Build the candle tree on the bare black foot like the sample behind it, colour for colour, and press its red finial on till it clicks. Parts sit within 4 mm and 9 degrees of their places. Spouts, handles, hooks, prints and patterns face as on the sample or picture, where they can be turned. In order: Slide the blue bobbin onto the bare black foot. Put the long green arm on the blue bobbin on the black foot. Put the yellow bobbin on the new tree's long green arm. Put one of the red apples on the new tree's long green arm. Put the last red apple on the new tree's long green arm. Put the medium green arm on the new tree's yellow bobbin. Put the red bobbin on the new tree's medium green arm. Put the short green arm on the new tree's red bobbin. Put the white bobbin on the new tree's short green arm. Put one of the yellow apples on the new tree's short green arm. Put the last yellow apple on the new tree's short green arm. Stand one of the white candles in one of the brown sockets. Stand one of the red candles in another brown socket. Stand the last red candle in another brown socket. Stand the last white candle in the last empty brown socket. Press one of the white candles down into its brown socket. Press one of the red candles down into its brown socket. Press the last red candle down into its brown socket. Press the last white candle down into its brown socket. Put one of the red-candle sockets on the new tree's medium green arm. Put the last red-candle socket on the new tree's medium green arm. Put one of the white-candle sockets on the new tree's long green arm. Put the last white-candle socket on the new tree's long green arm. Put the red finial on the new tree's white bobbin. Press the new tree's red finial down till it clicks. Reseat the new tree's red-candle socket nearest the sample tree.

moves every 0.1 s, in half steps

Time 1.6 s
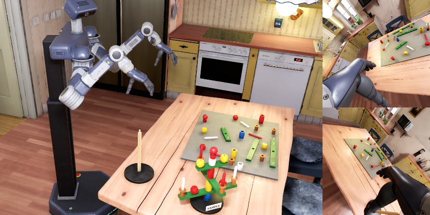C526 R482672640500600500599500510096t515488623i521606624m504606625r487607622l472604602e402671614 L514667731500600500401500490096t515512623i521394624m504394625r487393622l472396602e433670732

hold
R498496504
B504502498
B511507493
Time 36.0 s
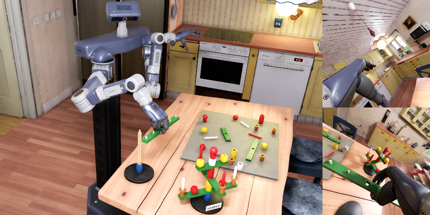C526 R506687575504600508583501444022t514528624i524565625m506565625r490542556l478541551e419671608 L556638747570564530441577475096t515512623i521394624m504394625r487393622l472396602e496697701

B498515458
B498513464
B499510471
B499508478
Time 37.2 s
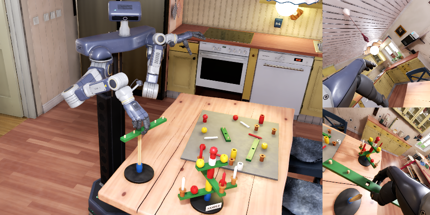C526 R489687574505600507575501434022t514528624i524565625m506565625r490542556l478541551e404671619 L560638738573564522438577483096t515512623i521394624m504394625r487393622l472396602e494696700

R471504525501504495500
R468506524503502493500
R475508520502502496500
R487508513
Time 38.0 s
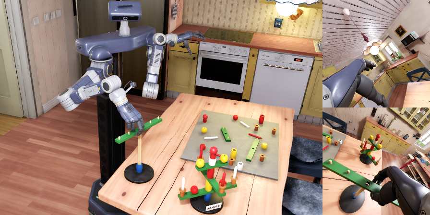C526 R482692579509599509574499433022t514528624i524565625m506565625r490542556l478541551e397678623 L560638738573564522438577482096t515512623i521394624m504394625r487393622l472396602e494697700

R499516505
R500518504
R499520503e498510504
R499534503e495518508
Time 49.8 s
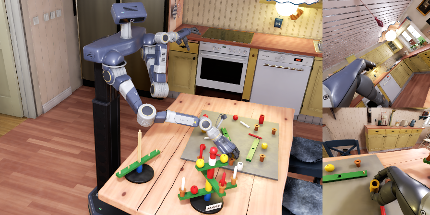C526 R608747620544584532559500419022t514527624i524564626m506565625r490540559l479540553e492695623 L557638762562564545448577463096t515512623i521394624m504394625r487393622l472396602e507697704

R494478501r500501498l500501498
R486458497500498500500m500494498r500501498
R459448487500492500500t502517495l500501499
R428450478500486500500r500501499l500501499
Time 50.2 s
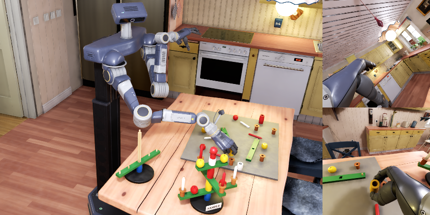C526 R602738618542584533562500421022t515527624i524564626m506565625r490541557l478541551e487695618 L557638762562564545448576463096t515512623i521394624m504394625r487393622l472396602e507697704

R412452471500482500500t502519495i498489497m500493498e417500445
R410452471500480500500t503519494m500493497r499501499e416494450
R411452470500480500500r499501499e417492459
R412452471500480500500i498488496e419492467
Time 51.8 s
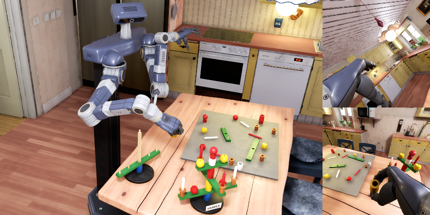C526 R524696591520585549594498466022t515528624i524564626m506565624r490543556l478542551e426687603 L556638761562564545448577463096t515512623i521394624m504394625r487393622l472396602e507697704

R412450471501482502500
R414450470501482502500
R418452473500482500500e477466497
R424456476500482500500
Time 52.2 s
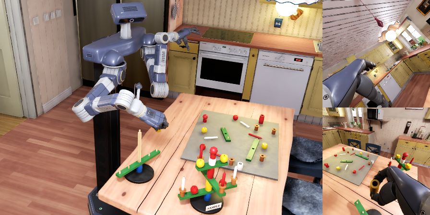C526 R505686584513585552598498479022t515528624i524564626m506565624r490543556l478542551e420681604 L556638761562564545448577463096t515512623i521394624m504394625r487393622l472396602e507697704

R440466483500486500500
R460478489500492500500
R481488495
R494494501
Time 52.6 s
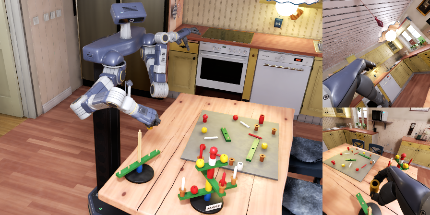C526 R498682582510585552599498484022t515528624i524564626m506565624r490543556l478542551e418678604 L556638761562564545448577463096t515512623i521394624m504394625r487393622l472396602e507697704

hold
hold
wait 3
R499500505
hold
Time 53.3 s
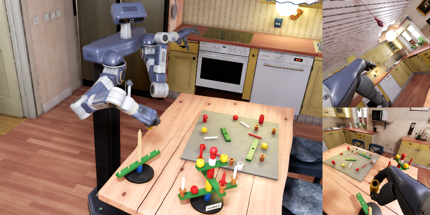C526 R498682582510585552599498484022t515528624i524564626m506565624r490543556l478542551e418678604 L556638761562564545448577463096t515512623i521394624m504394625r487393622l472396602e507697704

hold
R499498503
hold
R489500505
R469502507498500501500
R454504509497500502500
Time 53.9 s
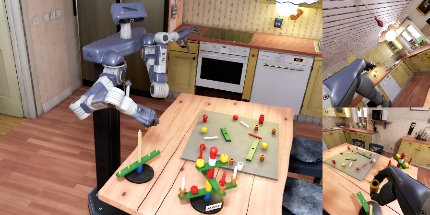C526 R495682582510585552599499484022t515528624i524564626m506565624r490543556l478542551e416678605 L557638761562564545448577463096t515512623i521394624m504394625r487393622l472396602e507697704

R451506511496500500500e467508518
R459506509496498500500e472504515
R476508507
R493510504
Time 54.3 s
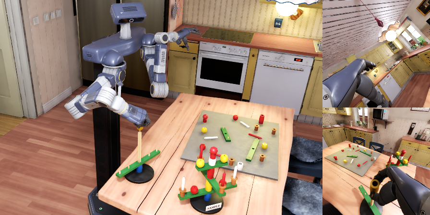C526 R487684584509586550599499484022t515528624i524564626m506565624r490543556l478542551e410680608 L556638762562564545448577463096t515512623i521394624m504394625r487393622l472396602e507697704

R499510503t504519495m499493498
R499510503
R498512504
R498514504
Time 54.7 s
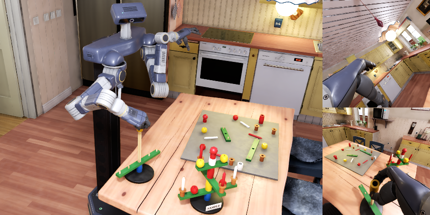C526 R487687584509586550599499485022t516527624i524564626m506564625r490543556l478542551e410682609 L557638761562564545448577463096t515512623i521394624m504394625r487393622l472396602e507697704

R498516504
R499522503
R499528503
R499542503
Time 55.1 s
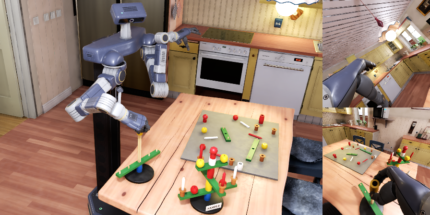C526 R487692584509586550599499485022t516527624i524564626m505564625r490543556l478542551e410685610 L556638761562564545448577463096t515512623i521394624m504394625r487393622l472396602e507697704

R498564504e494532518
R498578504e494536520
R498582504t502519494m500494498e499540522
R499584503e502542522
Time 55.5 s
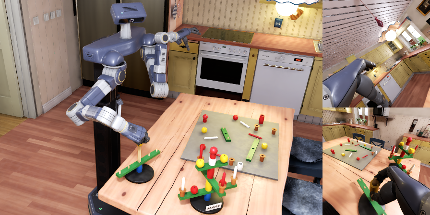C526 R486709584509586550599499485022t516528624i524564626m505564625r490543556l478542551e409693614 L556638762562564545448577463096t515512623i521394624m504394625r487393622l472396602e507697704

R499584503e504540521
R499578503e505536520
R499564503e505526516
R498546504
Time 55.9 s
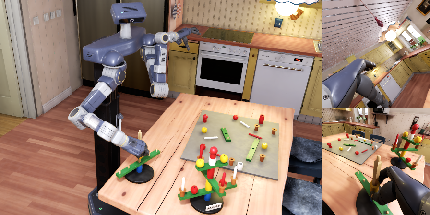C526 R487726584509586550599499485022t515528624i524564626m505564625r490543556l478542551e410701619 L556638761562564545448577463096t515512623i521394624m504394625r487393622l472396602e507696703

R498532504
R499518503
hold
hold
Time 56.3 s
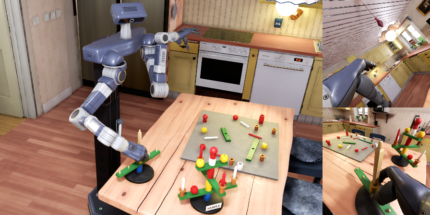C526 R486731584509586550599499485022t515528624i524564626m505564625r490543556l478542551e411703620 L556638762562564545448577463096t515512623i521394624m504394625r487393622l472396602e507697704

hold
hold
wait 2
Rt501519494
hold
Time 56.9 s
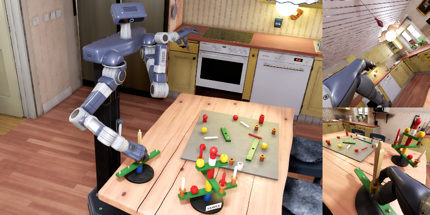C526 R487731584509586550599499485022t514528624i524564626m505564625r490543556l478542551e411703620 L556638761562564545448577463096t515512623i521394624m504394625r487393622l472396602e507697704

hold
R498498501t501510498i499494499m500497499
Rt501500500i500500501m500499500
Rt501498500i500501500m500501500
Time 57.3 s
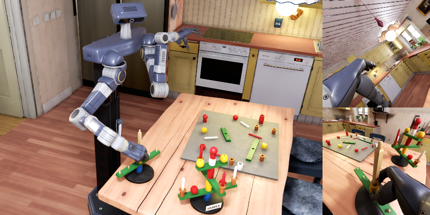C526 R486731583509586550599499485024t514526624i525566627m505565625r490543556l478542551e411703620 L556638762562564545448577463096t515512623i521394624m504394625r487393622l472396602e507697704

Rt501497500i500502499m500503500
Rt500497500i500504499m500504500
hold
Rt500499500i500504500r500499502l500499501
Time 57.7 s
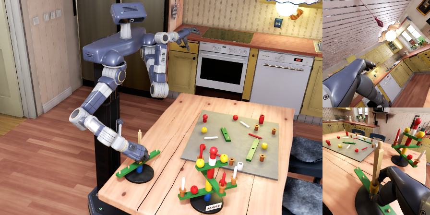C526 R486731583509586550599499485031t515523624i525569626m506569625r490543556l478542551e411703620 L556638762562564545448577463096t515512623i521394624m504394625r487393622l472396602e507697704

Ri499502500r501497503l501497503
Rm501501500r500498506l501498505
Ri499499500r500499504
Ri500499500r500500503l500500502
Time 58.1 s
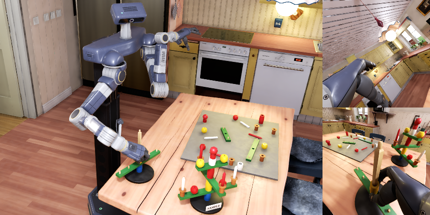C526 R486731583509586550599499485032t515523624i524570626m506570625r490540562l478539556e411703620 L556638762562564545448577463096t515512623i521394624m504394625r487393622l472396602e507697704

Rr500500502l500500502
Rr500500502
R499488498t500492500i500508500m500508500r500500502
R497470488r500500502l501500502
R496452479r500500502
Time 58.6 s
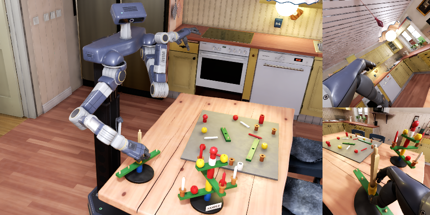C526 R486727581509586550599499485045t515517624i524577626m507577625r490540565l479539558e411702618 L556638762562564545448577463096t515512623i521394624m504394625r487393622l472396602e507697704

R497440476r500500502
R506428475498502501500l500500501e508454467
R520416476498504501500e515446463
R542414477496506500500e527448460
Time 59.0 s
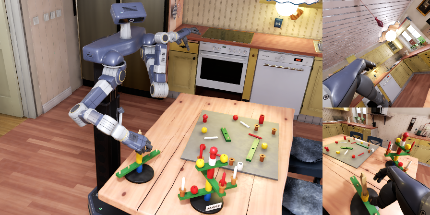C526 R489710575509587549598499483048t515515624i524578626m507578625r490540566l479539559e413692611 L556638761562564545448577463096t515512623i521394624m504394625r487393622l472396602e507697704

R560422480494508501500e537452461
R577434484491508501500e544454464
R588446491491510501500
R593458499489512502500
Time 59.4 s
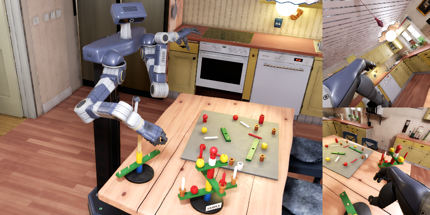C526 R505698571511589544597500477048t515515624i524578626m507578625r490540566l479539559e423682603 L557638761562564545448577463096t515512623i521394624m504394625r487393622l472396602e507697704

R595466510489514502500
R596474519489514502500e548474483
R597482528488514503500e549472484
R597490539488514503500e551480488
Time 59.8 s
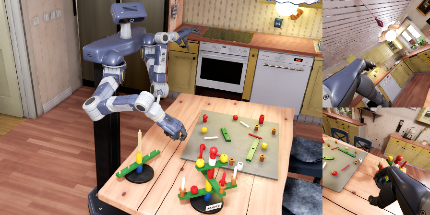C526 R529692574512593534594500466048t515515624i524578626m506578625r490540566l479539559e434676599 L556638762562564545448577463096t515512623i521394624m504394625r487393622l472396602e507697704

R592498552489514505500e549484491
R584506561489516505500e545484494
R578512570488516503500e546484495
R570520577489514505500e546486498
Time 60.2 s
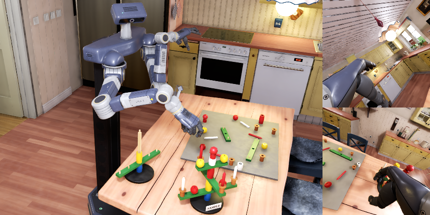C526 R548695587512596524590500456048t515515624i524578626m506578625r490540566l479539559e444672597 L557638762562564545448577463096t515512623i521394624m504394625r487393622l472396602e507696703

R562524582489514505500e551484499
R555528586489514505500
R548534590491512505500
R539538591493512504500
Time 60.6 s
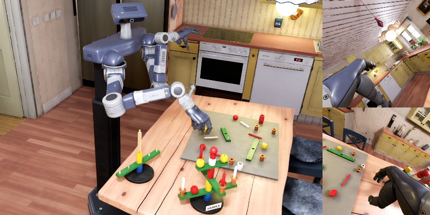C526 R561702606510598516585500447048t515515624i524578626m506578625r490540566l479539559e455670597 L556638762562564545448577463096t515512623i521394624m504394625r487393622l472396602e507697703

R534544590493512504500e558500511
R529550590493510504500e563500515
R524554589493510504500e564510520
R519562585493508504500e561520524
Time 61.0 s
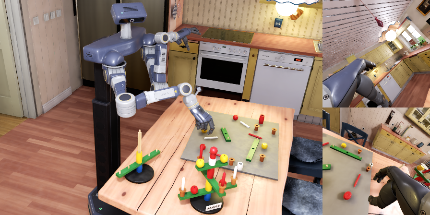C526 R566712622508599511581500441048t515515624i524578626m506578625r490540566l479539559e469671601 L556638762562564545448577463096t515512623i521394624m504394625r487393622l472396602e507696703

R516570577495508503500e559526527
R512576565498506504500e550532528
R508580551497504502500e537538527
R505572535498504501500e525536522
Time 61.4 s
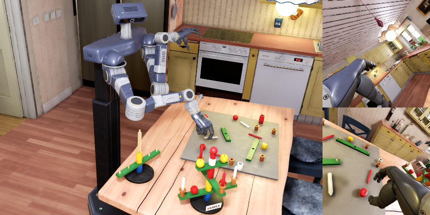C526 R570732637505600507578500438048t515515624i524578626m506578625r490540566l479539559e479678606 L557638762562564545448577463096t515512623i521394624m504394625r487393622l472396602e507696703

R501554518e511528514
R498532508
R498512504
hold
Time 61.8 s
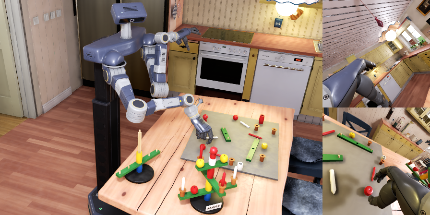C526 R570738639505600507578500437048t515515624i524578626m506578625r490540566l479539559e480682608 L556638762562564545448577463096t515512623i521394624m504394625r487393622l472396602e507697704

hold
R499516503498500501500
R499534503
R499540503
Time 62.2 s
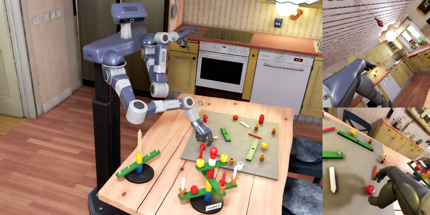C526 R570743639505600507578500437048t515515624i524578626m506578625r490540566l479539559e481684609 L557638762562564545448577463096t515512623i521394624m504394625r487393622l472396602e507697704

R499536503
R499530503e500512504
R499524503e502506503
R499512503
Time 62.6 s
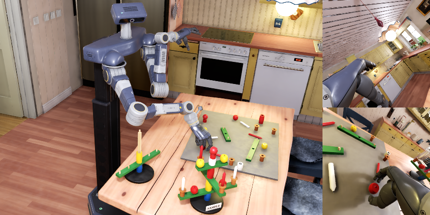C526 R570749639505600507578500437048t515515624i524578626m506578625r490540566l479539559e481687610 L556638762562564545448577463096t515512623i521394624m504394625r487393622l472396602e507697703

R498504504
hold
hold
Rt500505500i500495500m500496500
Rt500512500i500488500m500488500
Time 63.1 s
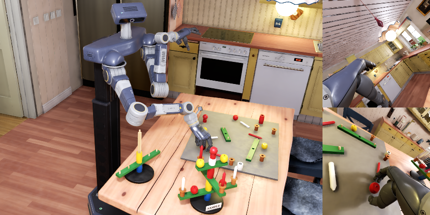C526 R570750639505600507578500437046t515516624i524577626m506577625r490540566l479539559e481687610 L556638762562564545448577463096t515512623i521394624m504394625r487393622l472396602e507697703

Rt500512500i500487500m500488500
Rt500510500i500494500m500495500
Rt500499500m500499500
Rt501508498i499495498m500496498r500500499l500500499
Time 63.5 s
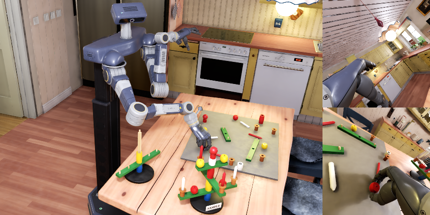C526 R570749639505600506578500437029t514524625i524568626m507569626r490540566l479539559e481687610 L556638762562564545448577463096t515512623i521394624m504394625r487393622l472396602e507697703

Rt502516495i499490497m499491497r500500497l501500497
Rt503523493i498488497m499489496
Rr500500497l501501497
Rt502522493i498487496m500489496r500500497l501501497
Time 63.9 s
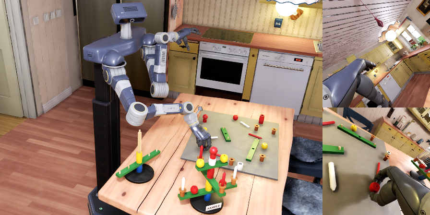C526 R570750639505600506578500437026t515526624i523567626m506567625r490540563l479539556e481687610 L557638762562564545448577463096t515512623i521394624m504394625r487393622l472396602e507697703

Rr500500497
Rr500500497l500500498
Rt501519495i499489497m500492497r500500497l500500498
R498494501t501516496i499491498m500493498l500500498
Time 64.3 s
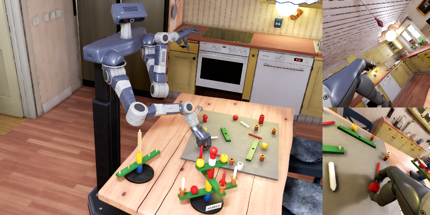C526 R570750639505600506578500437026t515525624i524566625m506566625r490540559l479540553e481687610 L556638762562564545448577463096t515512623i521394624m504394625r487393622l472396602e507697703

R498476501r500501498l500501498
R493456500500502500500
R473442491500508500500r500501499
R450438479500514500500e467472473
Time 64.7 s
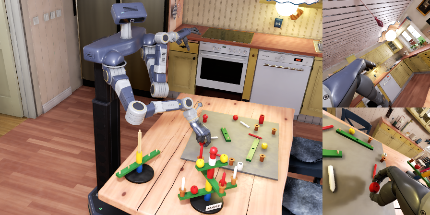C526 R568741638505600506576500435026t515525624i524567626m507567625r490541557l479541552e479684608 L557638762562564545448577463096t515512623i521394624m504394625r487393622l472396602e507697703

R430446470500520500500t501517496i499490497r499501499l500501499e453476470
R418456466498524501500t502519495i498489497m499491497e446484472
R414466463498524501500t502522493i498488496m499490496r499501499e440490475
R413470461500526500500t502523493i498487496r500502499e435492478
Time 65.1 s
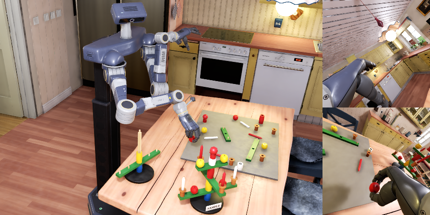C526 R551731630507600505564499423026t515525624i524566626m506566625r490542556l478542551e467680602 L556638762562564545448577463096t515512623i521394624m504394625r487393622l472396602e507697704

R412476463500526500500m500490496e430496482
R409478462499526503500e431494486
R409480462499526503500e428494490
R411482461498526501500e424498495
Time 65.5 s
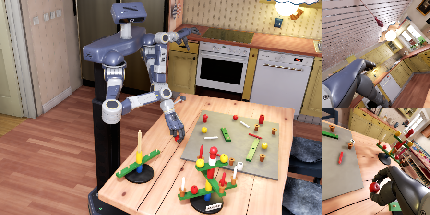C526 R534727622507600504550500413026t514525624i524566625m506566625r490543556l478542551e450679599 L556638761562564545448577463096t515512623i521394624m504394625r487393622l472396602e507697704

R409486462499528503500e421496497
R409488462501528502500e418494503
R411492461498526501500e415496510
R411494461498526501500e412496516
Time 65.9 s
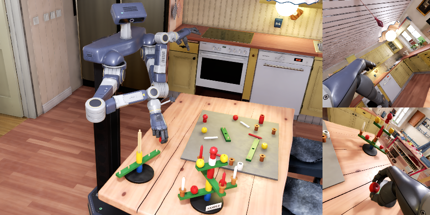C526 R511724612507600501528499404026t514525624i524566625m506566625r490543556l478542551e431678600 L556638761562564545448577463096t515512623i521394624m504394625r487393622l472396602e507697703

R414500463499524503500e416498523
R422508468499522503500e422498526
R444514478500516500500
R468516489500510500500
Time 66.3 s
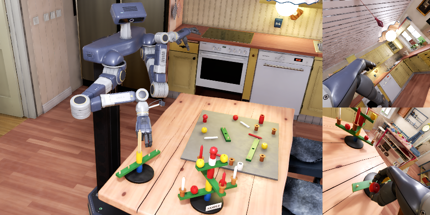C526 R495726605507600500513499401026t514525624i524566625m506566625r490543556l478542551e414678606 L556638762562564545448577463096t515512623i521394624m504394625r487393622l472396602e507697704

R486512497
hold
hold
hold
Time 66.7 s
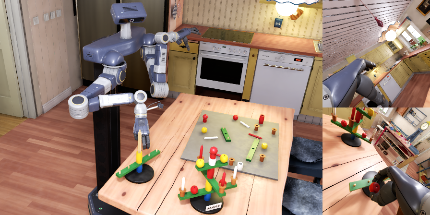C526 R493727604507600500511500401026t514525624i524566625m506566625r490543556l478542551e412679607 L557638762562564545448577463096t515512623i521394624m504394625r487393622l472396602e507697704

R509502488
R519506474502500499500
R521508473
R519508477501500497500
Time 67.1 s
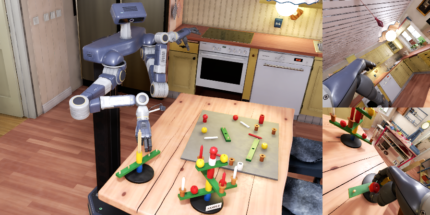C526 R496729599507600501510500401026t514525624i524566625m506566625r490543556l478542551e414680606 L556638762562564545448577463096t515512623i521394624m504394625r487393622l472396602e507697704

R512508488
R502506499
R498504504
R498506504
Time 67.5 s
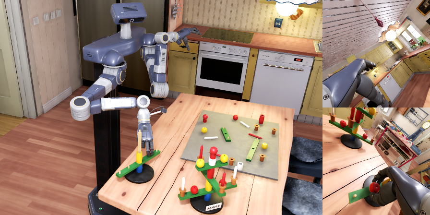C526 R498731597508600501511500401026t514525624i524566625m506566625r490543556l478542551e414681606 L556638762562564545448577463096t515512623i521394624m504394625r487393622l472396602e507697704

R499506503e501494497
R499506503e506496499
R500504504497500502500
R500504504495500503500
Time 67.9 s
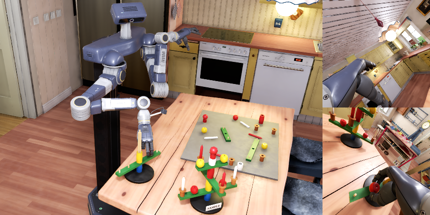C526 R498732598507600500510500401026t514525624i524566625m506566625r490543556l478542551e415681606 L556638762562564545448577463096t515512623i521394624m504394625r487393622l472396602e507697704

R500506504493500504500
R500508504493500504500
R499514503
R498516504
